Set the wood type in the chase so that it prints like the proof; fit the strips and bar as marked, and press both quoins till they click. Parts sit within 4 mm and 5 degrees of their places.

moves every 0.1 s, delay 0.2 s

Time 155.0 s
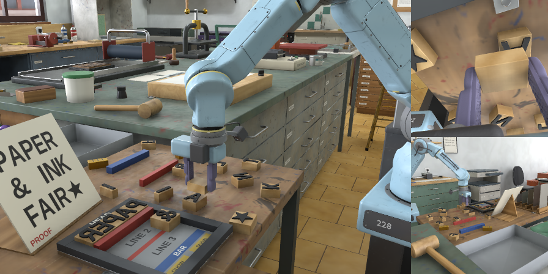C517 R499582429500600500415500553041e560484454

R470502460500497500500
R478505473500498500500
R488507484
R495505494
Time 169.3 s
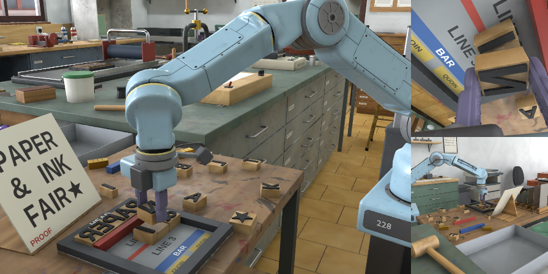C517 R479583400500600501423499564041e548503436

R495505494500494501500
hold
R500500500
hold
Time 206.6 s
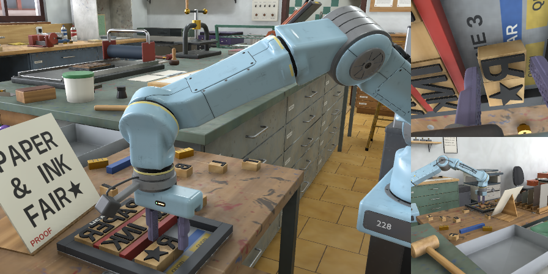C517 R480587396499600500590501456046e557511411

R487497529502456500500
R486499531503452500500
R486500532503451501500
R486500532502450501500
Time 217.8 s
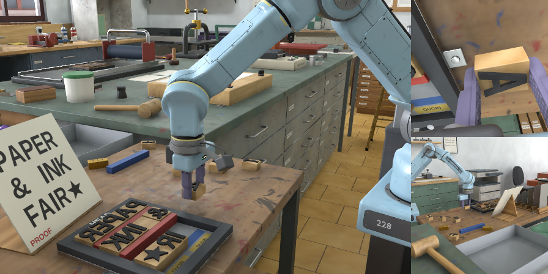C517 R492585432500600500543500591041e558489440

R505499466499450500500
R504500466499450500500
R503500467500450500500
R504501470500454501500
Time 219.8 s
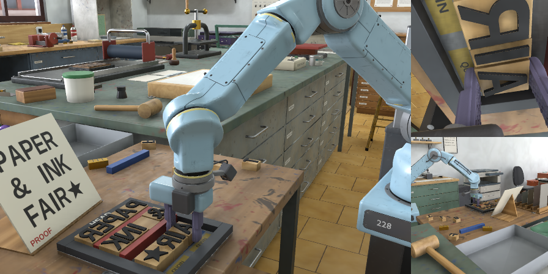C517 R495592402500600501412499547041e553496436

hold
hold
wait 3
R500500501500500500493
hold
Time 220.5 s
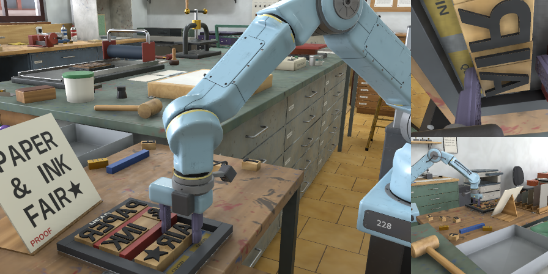C517 R495592402500600501412499547051e553496436

R500500500
R500499499
R501493499
R501486501
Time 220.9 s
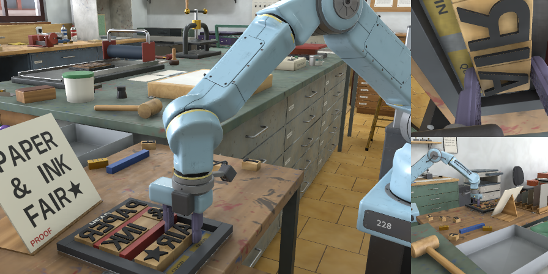C517 R495592402500600501412499547044e553496436

R500478504
R497474511500499500509
R493481526501496499500
R490491541501494499500
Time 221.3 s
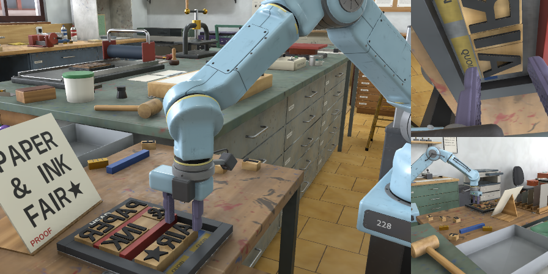C517 R495585403500600501412499547044e555493437

R488498553501493499500
R487499559501492500500
R486500562501492499500
R486500563502492499500
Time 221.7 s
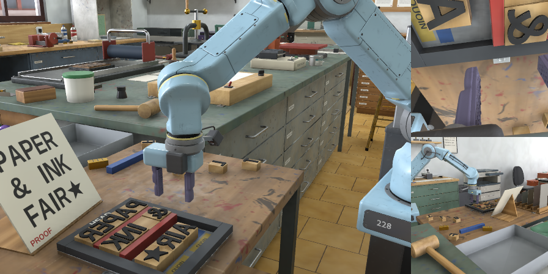C517 R491581422500600503408499539053e555490446

R486500562502492500500
R486500561502492500500
R486501562502492499500
R486500562501492499500
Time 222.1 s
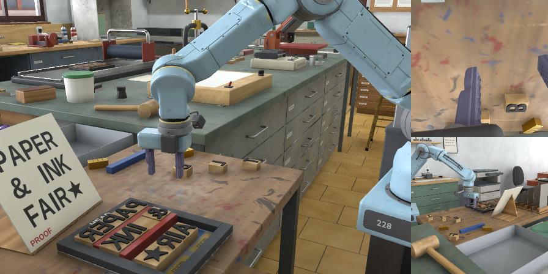C517 R484581449501600506404499527053e553490460

R486500562501492500500
R486500562502492500500
R486500561502492500500
R486501562502492500500
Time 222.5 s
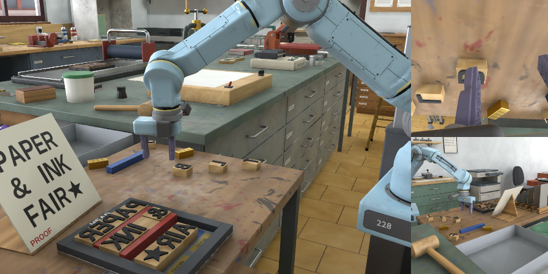C517 R478581476501600508401500515053e550494473

R486501562502492500500
R486500561502492500500
R486500562501492500500
R486501561501492500500
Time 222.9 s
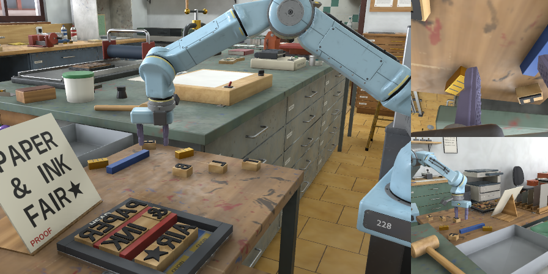C517 R471581506500599511400500501053e546503489

R487501556502493500500
R489501546502494500500
R492502533501495501500
R495504520
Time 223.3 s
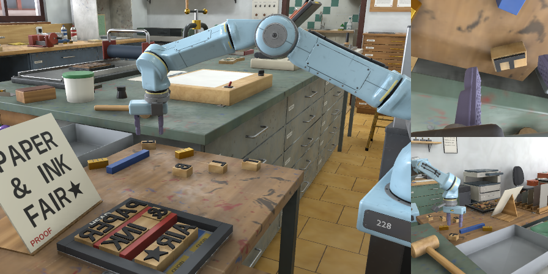C517 R466581527499599513400501492053e543514498

R498502509501499500500
hold
hold
hold
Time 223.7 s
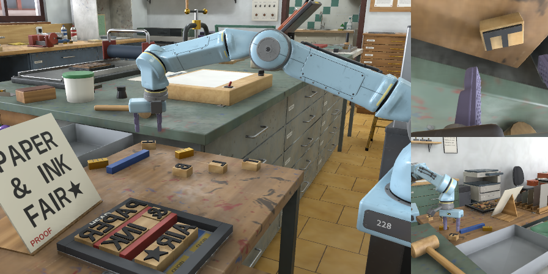C517 R464582535499599514401500488053e541522502

R499503498500499500497
R499507495
R498515493
R498520494500499500500
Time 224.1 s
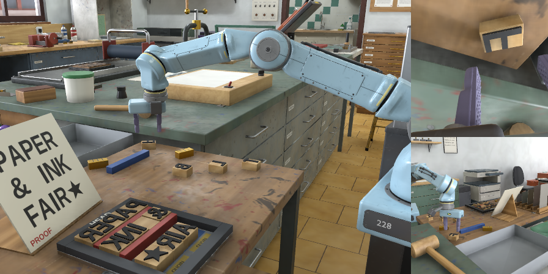C517 R464583534499599514401500487050e541522502

R499520497
R500516499
R499511500
R498506500500500500486
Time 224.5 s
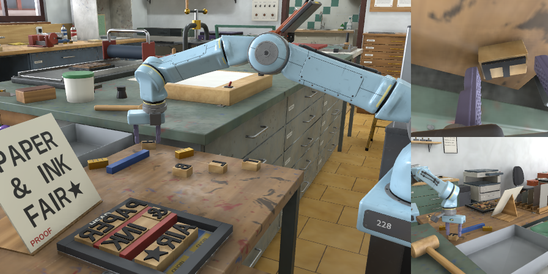C517 R463591532499599514401501486050e540524501

R498502500
hold
hold
hold
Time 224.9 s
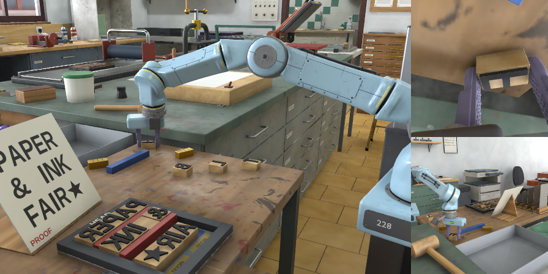C517 R462593532499599514401500486042e539526501

R501500500500500500493
R501499500500500500504
R500494500
R500487499500501500500
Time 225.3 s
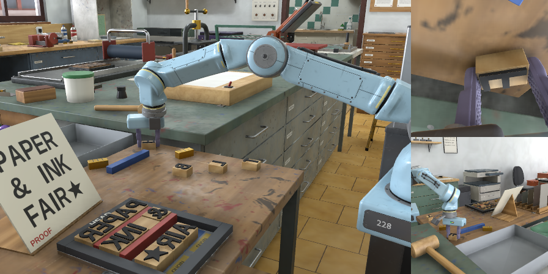C517 R462593532498599514401500486041e539526501

R501479494500505500500
R502474488500511500500
R505479474500524500500
R509489460500536499500
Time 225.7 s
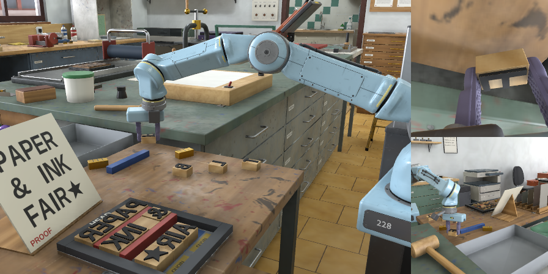C517 R463587531499599514400500492041e540523500

R510496452500542499500
R511499451500545499500
R511500451501546499500
R512500449501547499500
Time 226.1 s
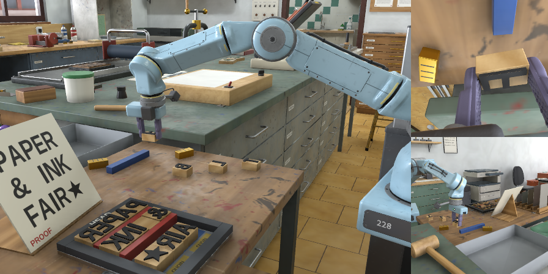C517 R467582514506599512410500544041e540514491

R512500448500547500500
R512500448500548500500
R511500449500548499500
R511499448500548499500
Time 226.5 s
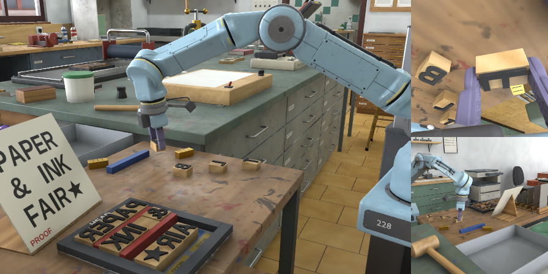C517 R472582492512599505460500592041e541507477

R511499448500548500500
R511499448501547500500
R511500449500547499500e511488462
R511500449500548499500e513489461
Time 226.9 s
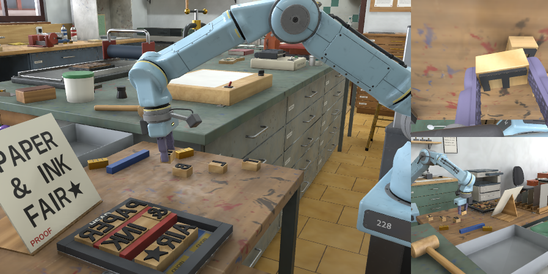C517 R477582469512599495530501595041e544501464

R511500448500548500500
R511500448501548500500
R511500448501548500500
R512500448500548500500
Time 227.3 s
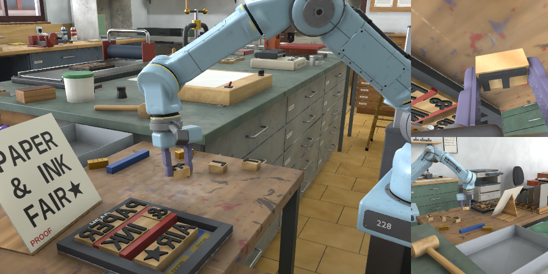C517 R482582447506599488585501553041e550496447

R511500451500546500500
R510500455500542500500
R509502461501537500500
R506505474501526500500e511503478
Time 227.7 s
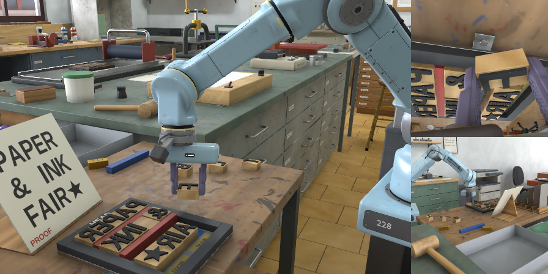C517 R487582425497599487599501485041e559493429

R503506485500514500500e505503490
R501504495499506500500
hold
R500500500
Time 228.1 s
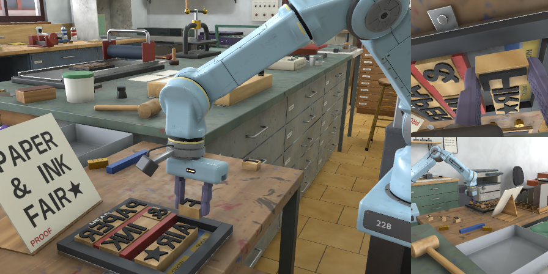C517 R490584415493599489589501454041e565495418

hold
R500500499
R500504498
R500507497
R499507497
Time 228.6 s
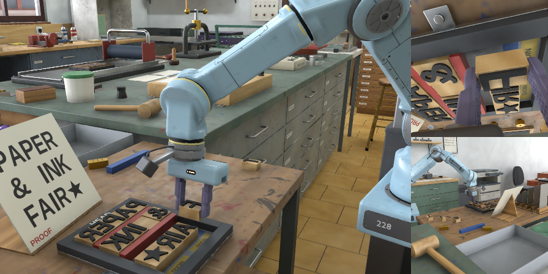C517 R490584414493599488588501453041e565495418

R499505498
R499504497
R498503497
R499503498
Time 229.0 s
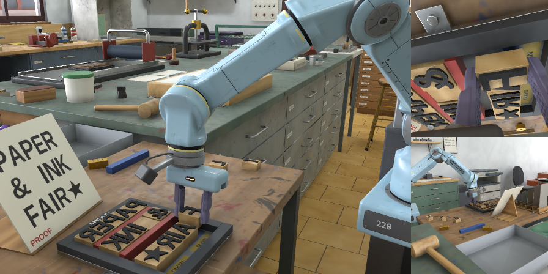C517 R489587413493599488588501453041e564497417

R499505499
R500508499
R500509500500500500510
R500507500
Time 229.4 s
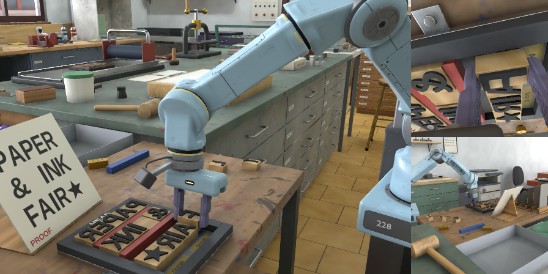C517 R489589413493599489589501453041e563498416

R500504500500500500505
hold
hold
hold
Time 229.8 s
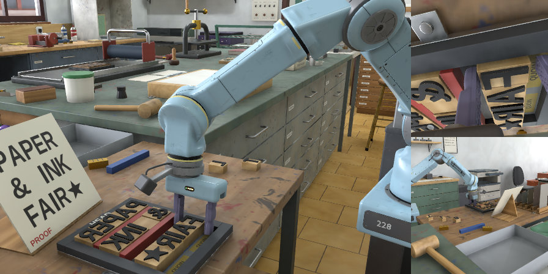C517 R489591412493599489589501454049e562499416

R500498500
R499493500
R499486501500499500500
R498478506500495500500
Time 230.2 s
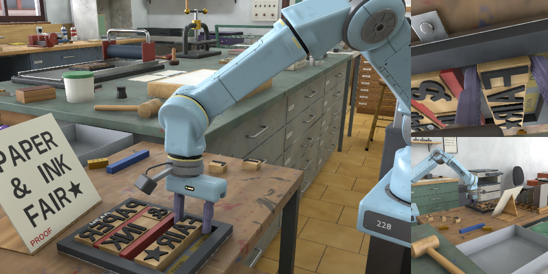C517 R489591413493599489589501454047e562499416

R496476514500488500496
R493483528501475500500
R490493541502463499500
R487498549501457499500
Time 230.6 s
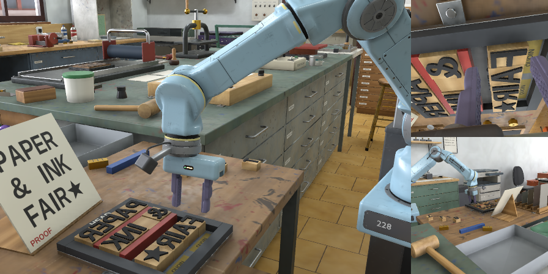C517 R488582417495599488594501466044e563495420

R487500552501454500500
R487501553502452501500
R487501553502452501500
R487500554501451501500
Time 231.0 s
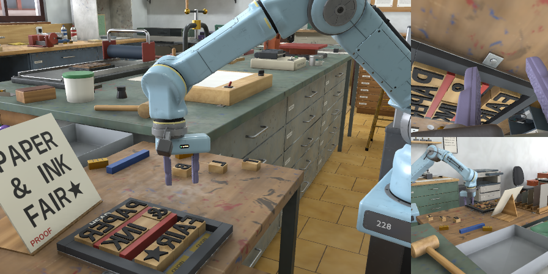C517 R482581438502599490595501530043e555494436

R487500555501451501500
R487500553501452502500
R486501552501452502500
R487500552500453503500
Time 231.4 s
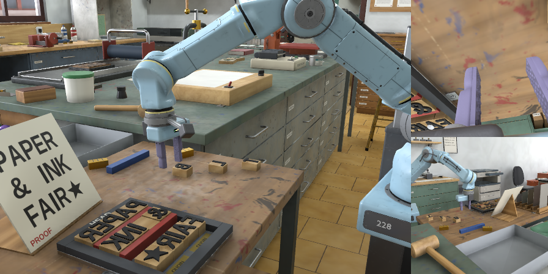C517 R476581462506600496551500586043e548497454

R487500552500453503500
R488500552500454503500
R488500548499456502500
R488500547499457502500
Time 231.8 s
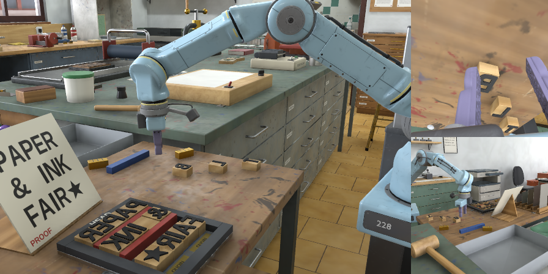C517 R470581485504600500483500598043e544502470

R488501546499458502500
R490501542499462502500
R492502533499471502500
R495503521499481501500
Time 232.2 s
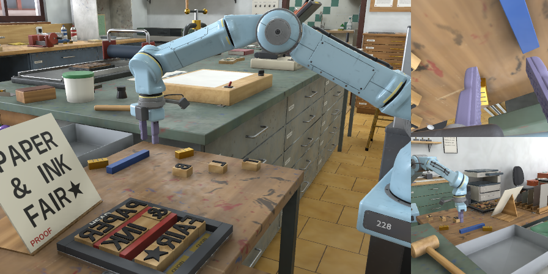C517 R465581505502600501428501569043e542510486

R498502509499491501500
hold
R500500500500500500500
hold
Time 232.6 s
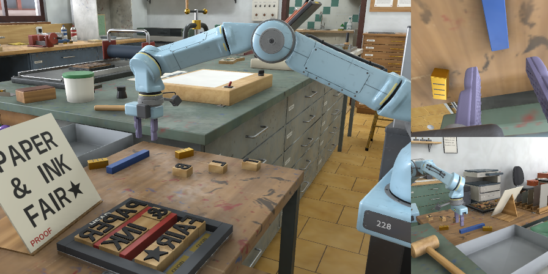C517 R463582512500600500413500550043e540516493

hold
R498502499500500500486
R494505497
R490512496
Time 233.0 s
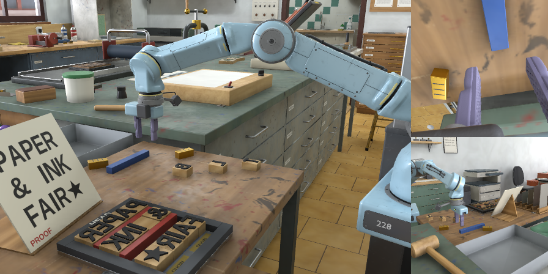C517 R463582512500600500413500550043e540516493

R489517496
R493518497
R497515498
R499510500
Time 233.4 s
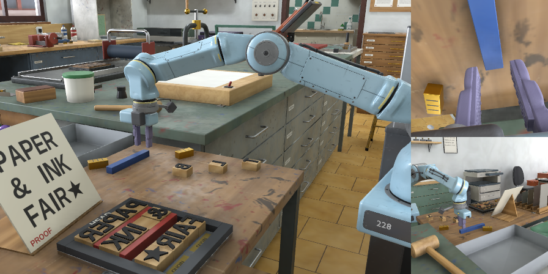C517 R459588511500600500413500550029e537522492

R498506501500499500486
R499502501
hold
hold
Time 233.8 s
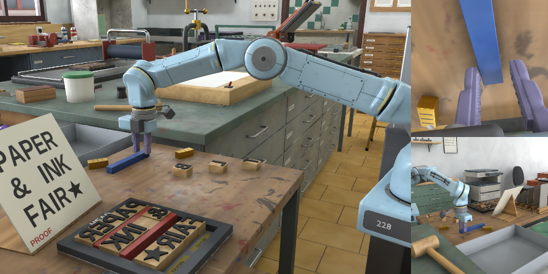C517 R458591511500600500413500549025e536526492

hold
R500500500500500500493
R500499500500500500504
R500494500
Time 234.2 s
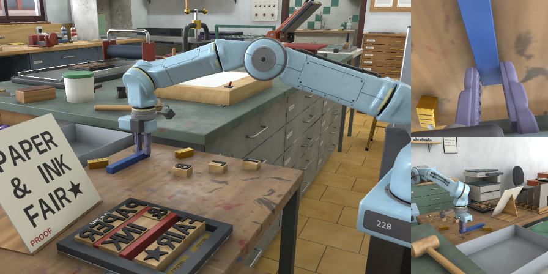C517 R458592511500600500413500549019e536526492

R500487499500501500500
R500478495500504500500
R502474487500509500500
R506478472501519500500
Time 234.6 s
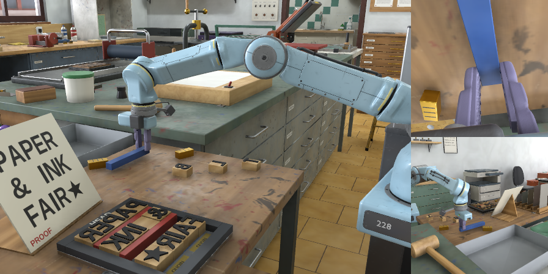C517 R459588510500600500414500550019e536525492

R509488458500529500500
R510496449500534500500
R511499446500537499500
R511499444500538499500
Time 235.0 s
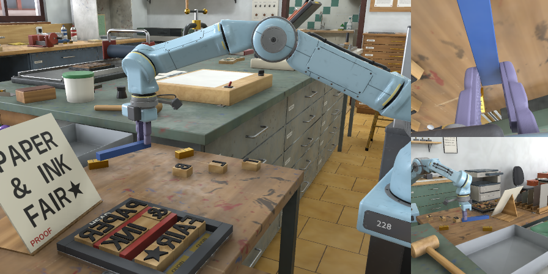C517 R461580497500600500435500576019e539514485

R511500443500539499500
R512500442500540500500
R512500440501541500500
R512499440501542499500
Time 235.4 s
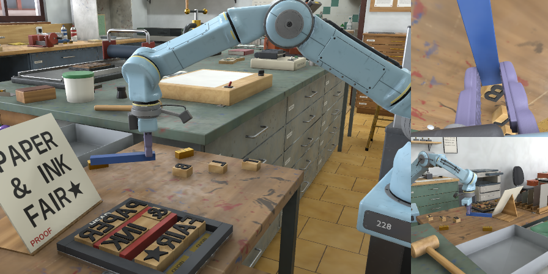C517 R466580472500600499486501599019e543504469

R512500440500542499500
R512500441500541500500
R512500439500542500500
R512500440500541500500
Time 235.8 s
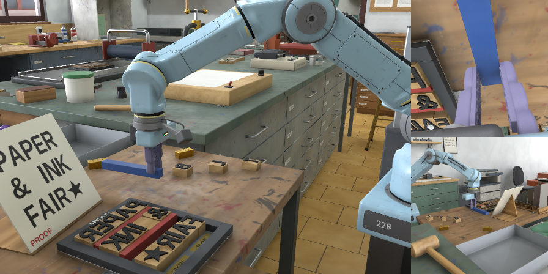C517 R472580446500600500547500588019e547500449

R512500440500541500500
R512500440501542500500
R512500440501542500500
R512500440500542500500
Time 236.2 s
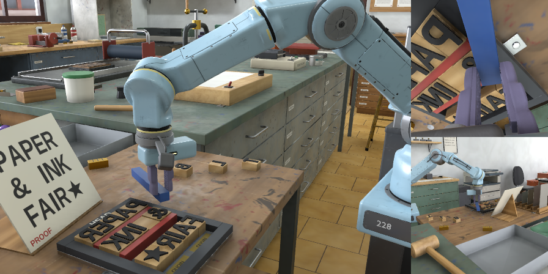C517 R478580420499600500589501545019e553500430

R512500440500542500500
R510501445500538500500
R509502451500533500500
R507504466500525500500
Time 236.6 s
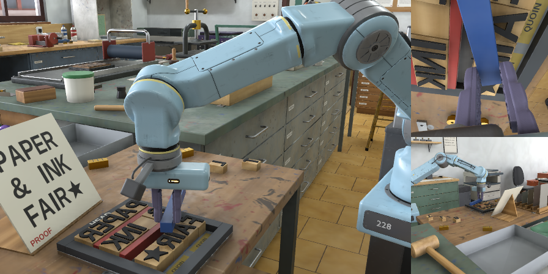C517 R483580394500600501599500484019e559506412

R505507479500515500500
R502506491500507500500
hold
hold
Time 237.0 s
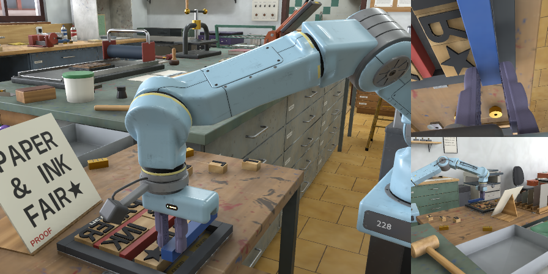C517 R486582381500600501589500455019e562513403

hold
hold
R499504500499501501500
R499507500498501501500
R498507501
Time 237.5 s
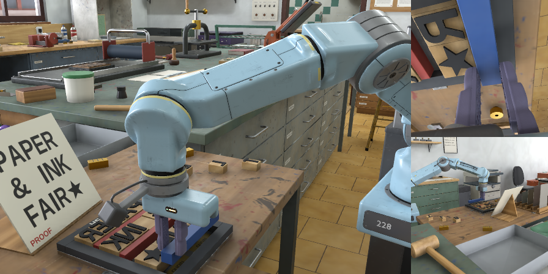C517 R486583381500600501589501454019e562513402

R496505502
R492503504
R489501506
R489500507
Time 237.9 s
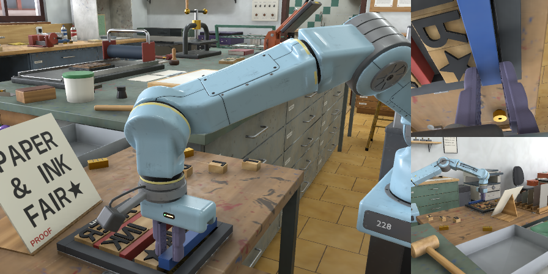C517 R485585381499600499588500453019e562514402

R492500505
R495500503
R499500500
R505500498502500499500
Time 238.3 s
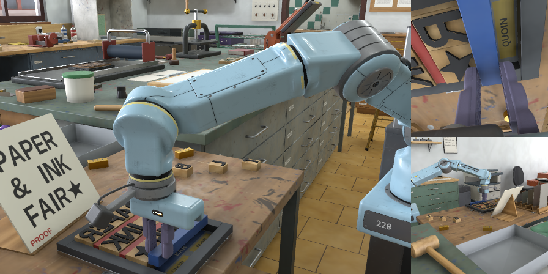C517 R481586384499600499588500453019e558517405

R510501496505500498500
R509502495505500498500
R505504496504500498500
R501504495502500498500
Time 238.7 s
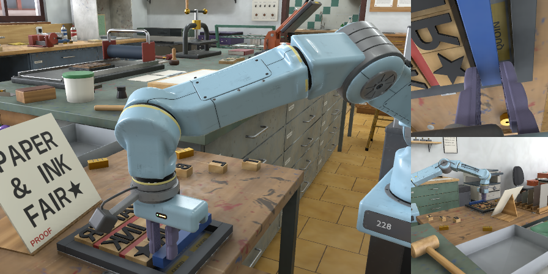C517 R483586382501600504588501453019e559518402

R499503494
R498503497499500500500
R499505498498500501500
R500506499496501503500
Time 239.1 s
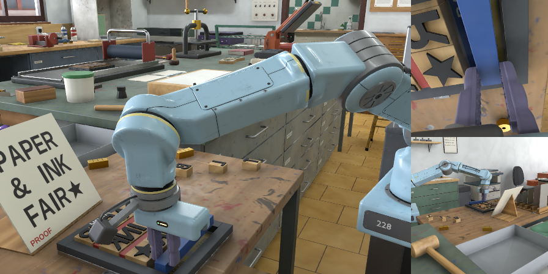C517 R483587381503600506588500453019e558521402

R500504499495501504500
R500502499496500502500
R500501499497500501510
R500501499498500500505
